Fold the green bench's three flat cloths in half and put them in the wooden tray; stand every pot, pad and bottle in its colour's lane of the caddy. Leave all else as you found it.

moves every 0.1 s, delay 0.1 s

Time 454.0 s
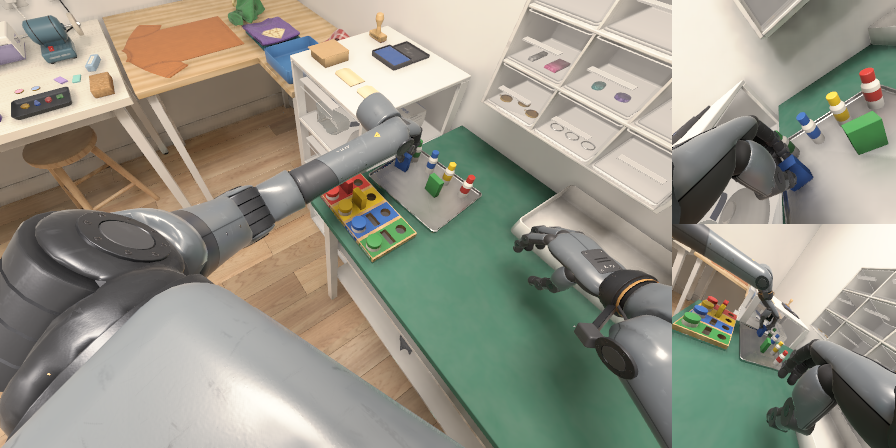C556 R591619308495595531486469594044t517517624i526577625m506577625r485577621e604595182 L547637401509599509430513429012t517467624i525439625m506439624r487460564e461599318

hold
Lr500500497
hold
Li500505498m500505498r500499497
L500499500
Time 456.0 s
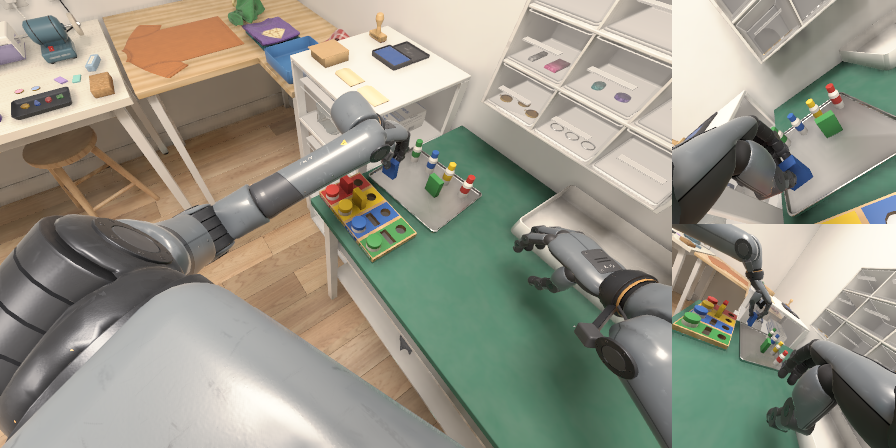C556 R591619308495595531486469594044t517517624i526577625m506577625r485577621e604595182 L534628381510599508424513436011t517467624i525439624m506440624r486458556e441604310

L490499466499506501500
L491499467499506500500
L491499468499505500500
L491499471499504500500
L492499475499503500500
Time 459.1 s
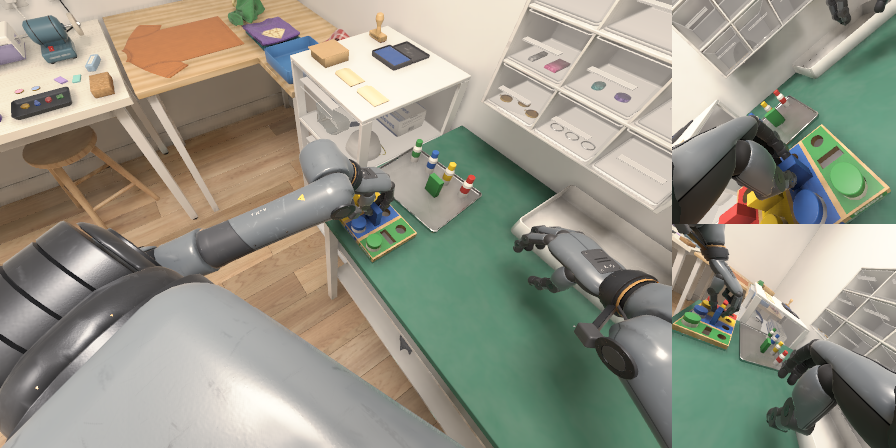C556 R591619308495595531486469594044t517517624i526577625m506577625r485577621e604595183 L523634351508600505415509448011t517467624i525439624m506440624r486458556e423607293

L500503500
L500504500t500488496i500505499r500499500
L500504500
L500504500
L500503500
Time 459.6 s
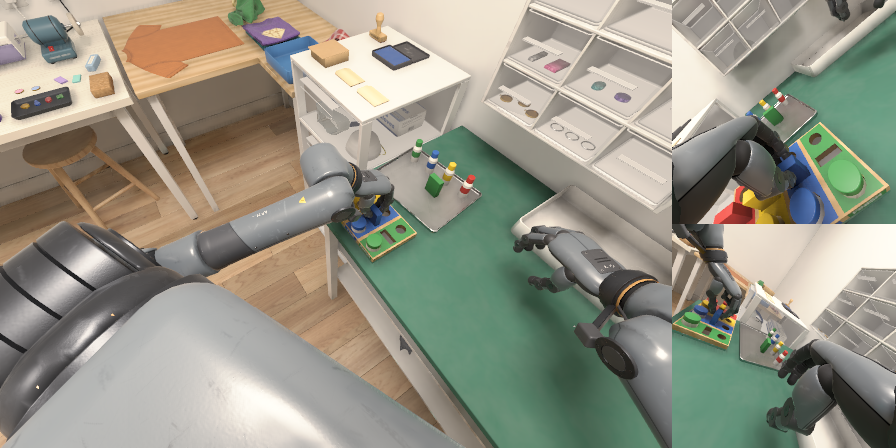C556 R591619308495595531486469594044t517517624i526577625m506577625r485577621e604595182 L524636351508600505415509448011t516467623i525439625m506439625r486457556e423607292

hold
hold
L500501499t500494499i500503499m500503499
Lt501500500i500501500m500501500
Lt500501500i500499500m500499500
L500501500t500501500i500498500m500498500
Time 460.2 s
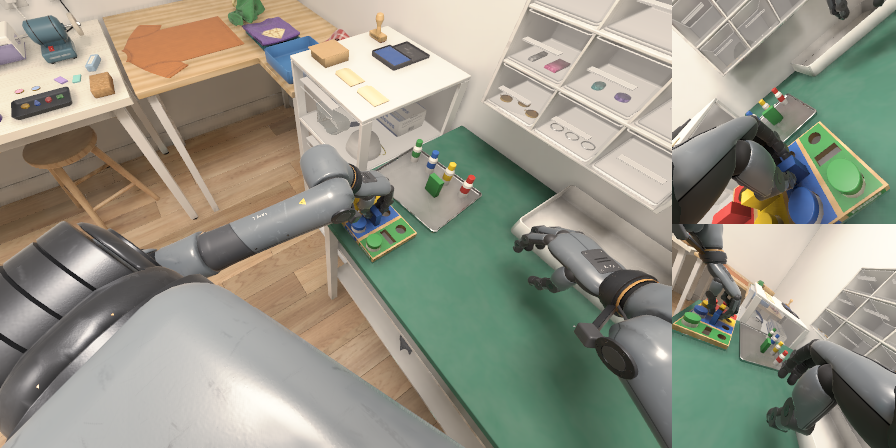C556 R591619308495595531486469594044t517517624i526577625m506577625r485577621e604595183 L524636351508600506415509448013t516468624i525439625m506439625r486457556e423607292

Lt500501500i500497500m500497500
Lt500502500i500497500m500497500
Lt500505500i500496500m500496500r500502504
Lr500503506
Lt501503500r500502507
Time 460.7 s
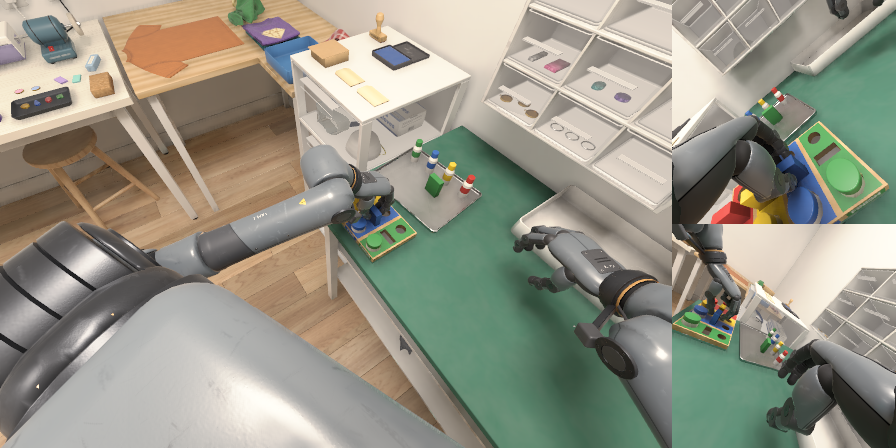C556 R591619308495595531486469594044t517517624i526577625m506577625r485577621e604595182 L524637351508600505415509448021t516472624i525434625m506434625r487458558e423607292

Lr500501506
L499499500r500500504
L499497500t500502500
L500495500r500500501
L500492500t500501500r500500501
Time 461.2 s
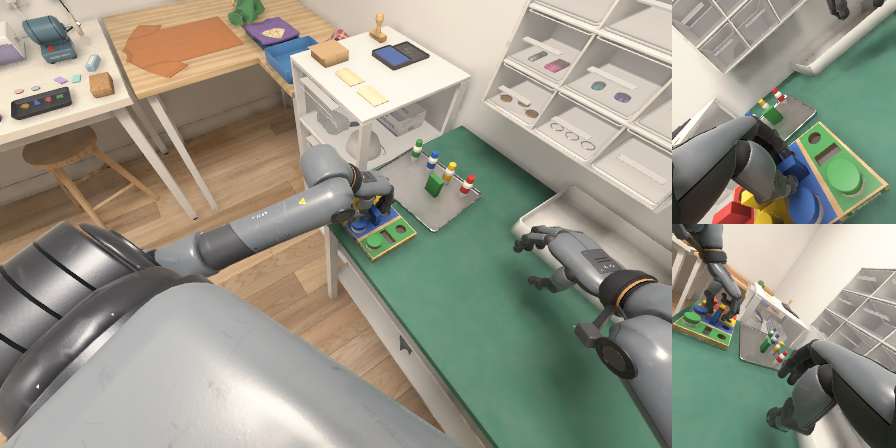C556 R591619308495595531486469594044t517517624i526577625m506577625r485577621e604595182 L523636351508600505415509448024t517474624i525433625m506433625r487460566e423607292

L500490500
L501490500t500499500
L501491500
L501493501
L501496501
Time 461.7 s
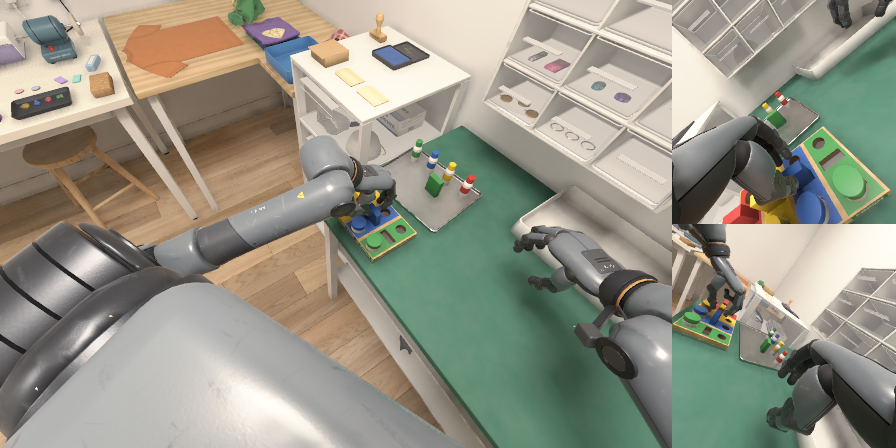C556 R591619308495595531486469594044t517517624i526577625m506577625r485577621e604595183 L524631351508600505415509448024t517473624i525433625m506433625r487460567e423606294

hold
hold
L503498502t500501500i500499500
L508496505m500499500
L514495508
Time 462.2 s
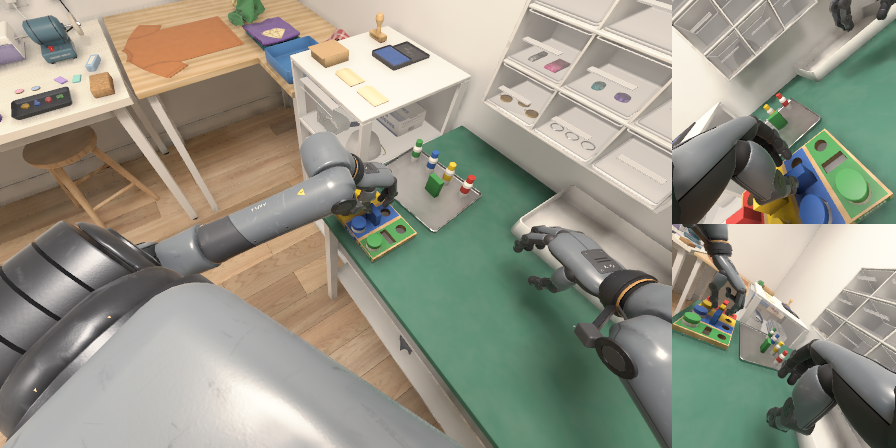C556 R591619308495595531486469594044t517517624i526577625m506577625r485577621e604595183 L525630352508600505415509448024t517474624i525433625m506433625r487460567e425606296

L519495511500500499500
L524496515
L528498518
L532500520501500499500
L534500521
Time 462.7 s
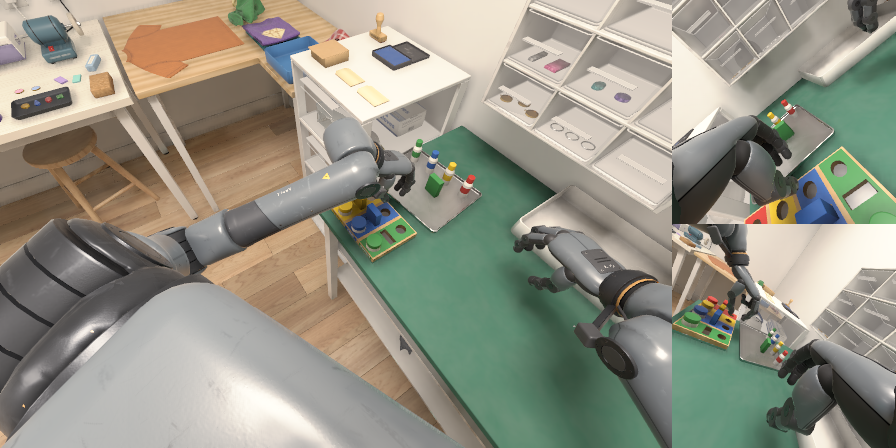C556 R591619308495595531486469594044t517517624i526577625m506577625r485577621e604595182 L537628360508600505415510448026t517474624i525432625m506432625r487460567e438606306

L535500521501500499500
L534500521501500498500
L531500520
L528499518
L523501514
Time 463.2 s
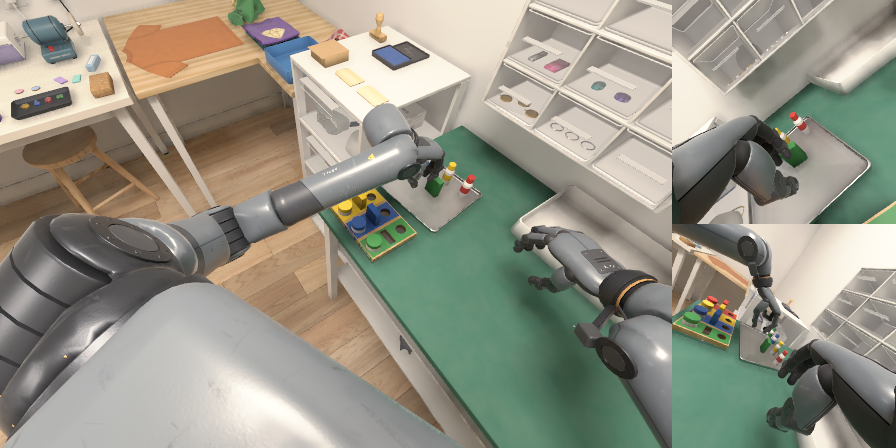C556 R591619308495595531486469594044t517517624i526577625m506577625r485577621e604595182 L555628372510599506415512448026t517474624i525432625m506432625r487460567e455603314

L519503511
L516506510
L514508508
L509509505
L505509503
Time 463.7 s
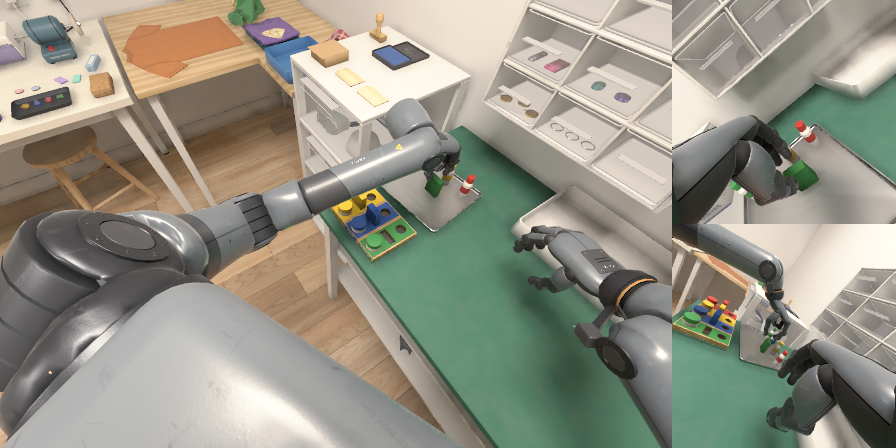C556 R591619308495595531486469594044t517517624i526577625m506577625r485577621e604595182 L565631378510599506415512448026t517474624i525432625m506432625r487460567e464601316

L501509501
L500508500
L500508500
L500508500
L500507500
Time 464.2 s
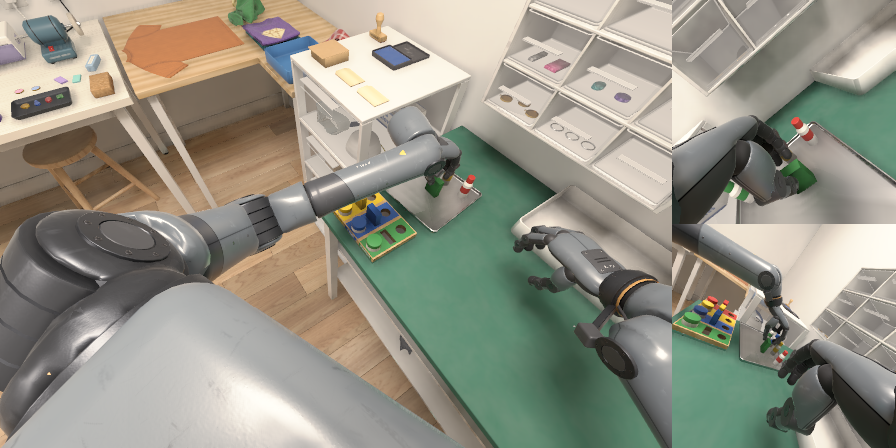C556 R591619308495595531486469594044t517517624i526577625m506577625r485577621e604595182 L566636378510599507415512448026t517474624i525432625m506432625r487460567e465602316

L500505500
hold
hold
L500500500
hold
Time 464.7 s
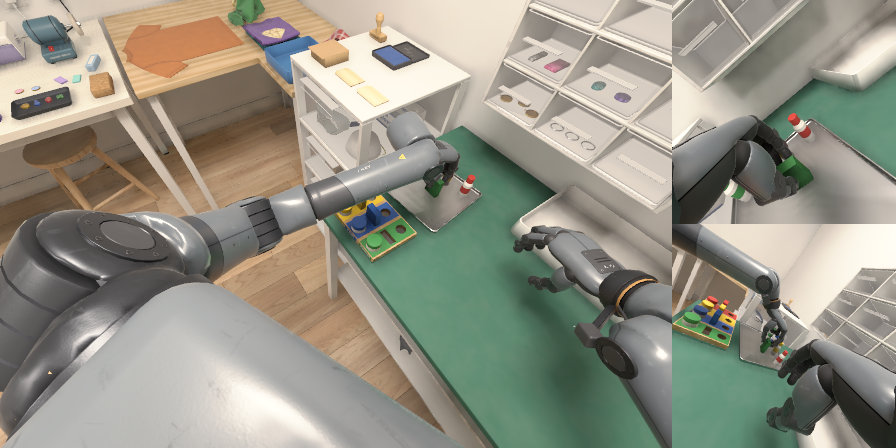C556 R591619308495595531486469594044t517517624i526577625m506577625r485577621e604595182 L566637378510599507415512448026t517474624i525432625m506432625r487460567e465602315

hold
Lt500497500i500503500m500503500
Lt500494500i499506500m500506500
hold
Lt500495500i499506500m500506500
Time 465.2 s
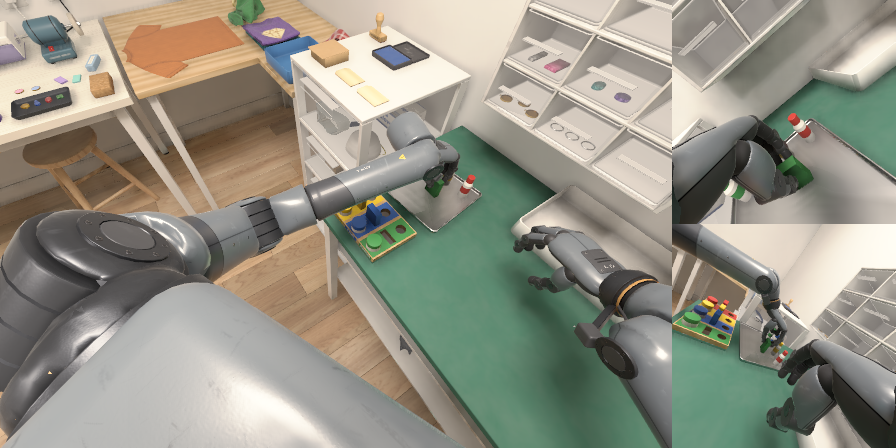C556 R591619308495595531486469594044t517517624i526577625m506577625r485577621e604595182 L566638378510599507415512448018t517471624i525436625m506436625r487460567e465602315

Lt500496500i499506500m500506500
Lt500501500i500504500m500503500
Lt500495499i500502499m500501499
Lt501490497i500503498m500502498r500500497
Lt501487496i500504498m500503498
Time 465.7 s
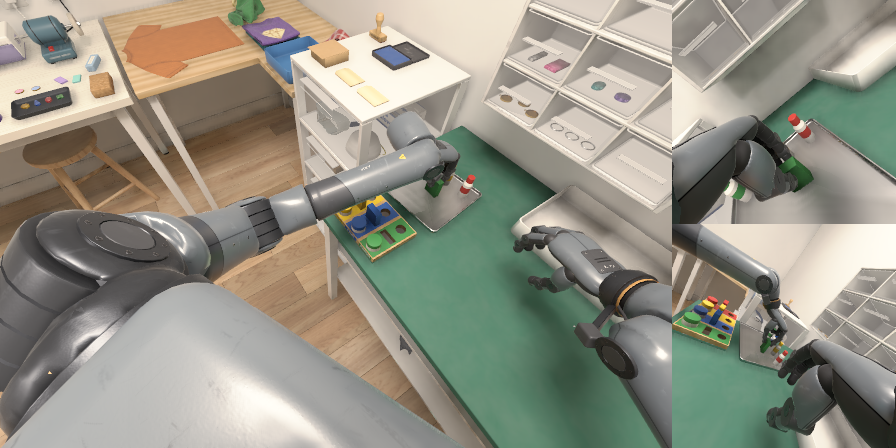C556 R591619308495595531486469594044t517517624i526577625m506577625r485577621e604595182 L566637378510599507415512448013t517470624i525440625m506440625r487460567e465602315

Lm500504498r500500497
Lt501489497i499506498m500506498r500500497
Lr500500497
Lr500500497
hold
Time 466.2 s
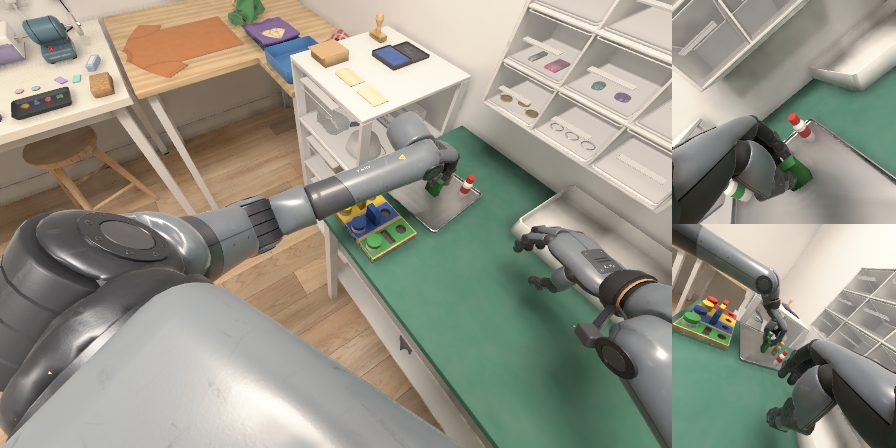C556 R591619308495595531486469594044t517517624i526577625m506577625r485577621e604595183 L566638378510599507415512448011t517468623i525440625m506440625r487460561e465602315

L500498500r500499497
L500496500
L500493500
L499491500r500499498
L497490498
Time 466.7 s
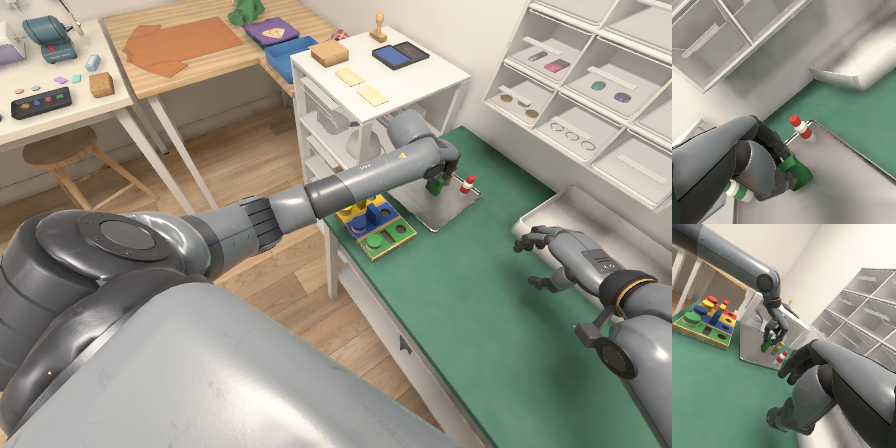C556 R591619308495595531486469594044t517517624i526577625m506577625r485577621e604595182 L566635378510599507415512448011t517468623i525440625m506440625r487459558e465601316

L495490496
L490489493
L485489490
L482492487
L482495486
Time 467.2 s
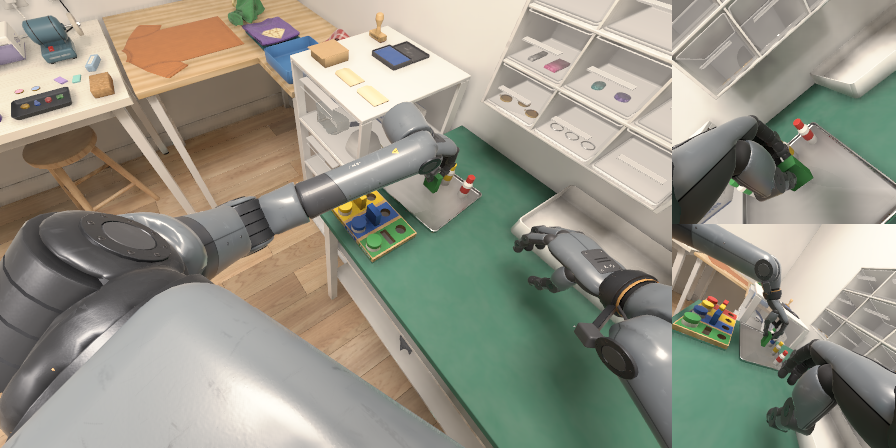C556 R591619308495595531486469594044t517517624i526577625m506577625r485577621e604595182 L561630374511599507415513448011t517468623i525440625m506440625r487458556e458603314

L481497483
L481498479500499500500
L480498475
L479498473500499500500
L479498472500498500500
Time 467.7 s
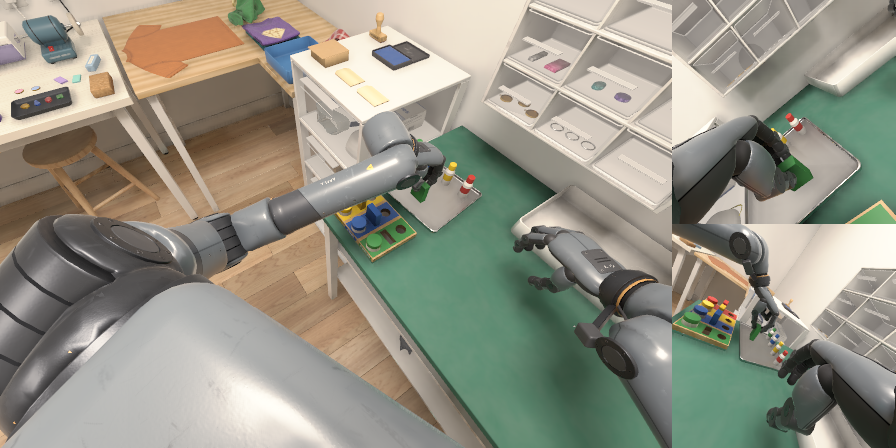C556 R591619308495595531486469594044t517517624i526577625m506577625r485577621e604595182 L550628363511599507416513447011t517468623i525440625m506440625r487458556e446608307

L480499471
L481499472
L481499474500499500500
L483500478
L485501481
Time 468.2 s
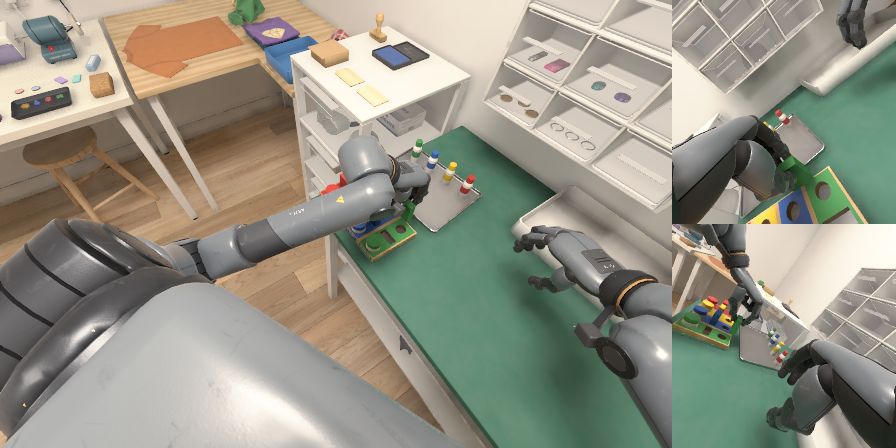C556 R591619308495595531486469594044t517517624i526577625m506577625r485577621e604595182 L539628348512599508418514445011t517468623i525440625m506440625r487458556e434611296

L486502483
L487503485
L490503489500499501500
L493504492
L495506495
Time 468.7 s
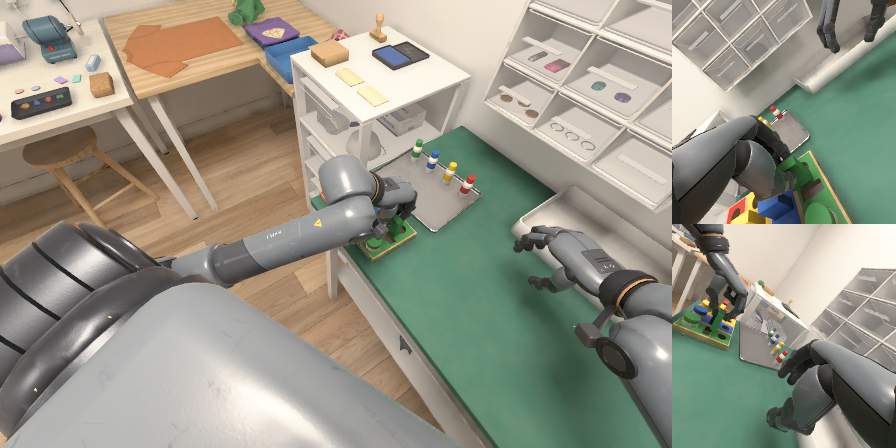C556 R591619308495595531486469594044t517517624i526577625m506577625r485577621e604595183 L533629340511599508418514444011t517468623i525440625m506440625r487458556e428611289

L497506498
L499505499
L500504500
hold
hold
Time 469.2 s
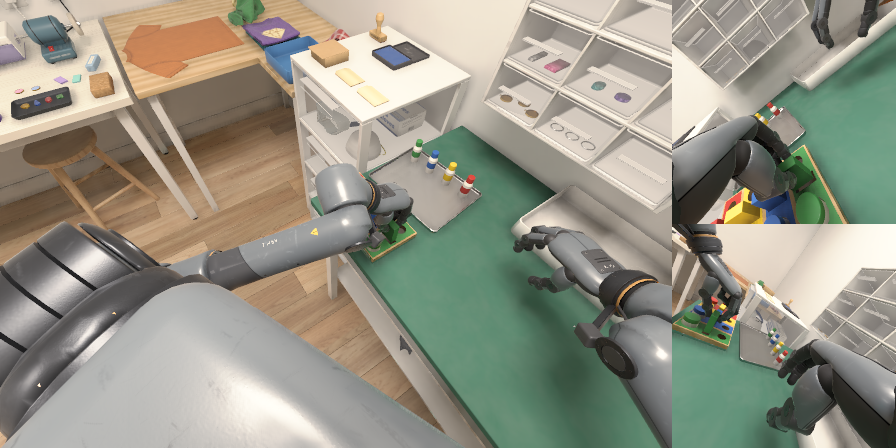C556 R591619308495595531486469594044t517517624i526577625m506577625r485577621e604595183 L532632339510599508418513444011t517468623i525440625m506440625r487458556e427611288

hold
L500500500
hold
L501501500
L501502500499501500500
hold
L500501500
L500502500
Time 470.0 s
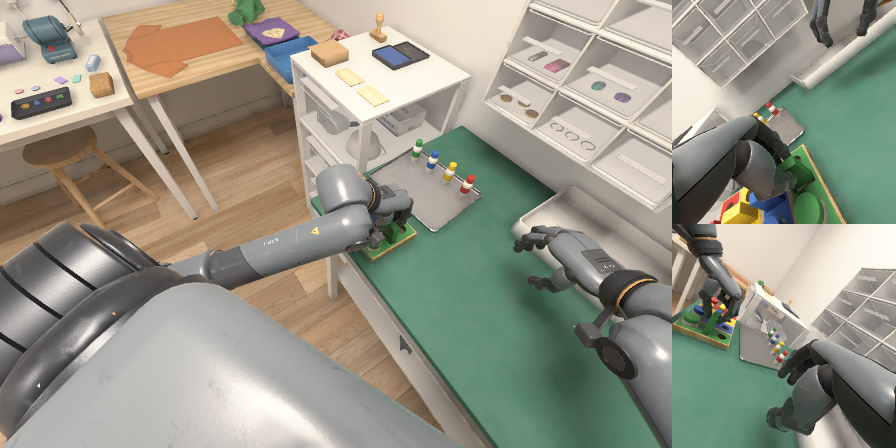C556 R591619308495595531486469594044t517517624i526577625m506577625r485577621e604595182 L532632339511599507418513445011t517468623i525440625m506440625r487458556e427611288

L500503500
L500502500
L500502500
L500503500
L500504499
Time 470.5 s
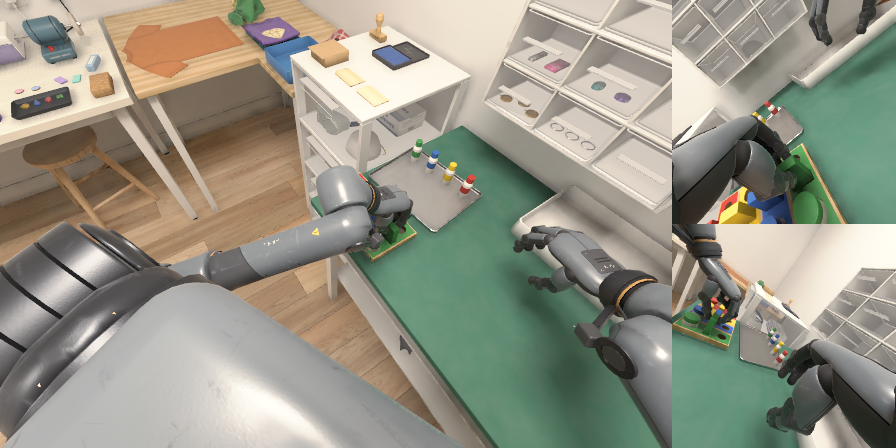C556 R591619308495595531486469594044t517517624i526577625m506577625r485577621e604595183 L532634339511599507418513445011t517468623i525440625m506440625r487458556e427611288

L501504500
L501503500
L500503500
L500504500
L500504500
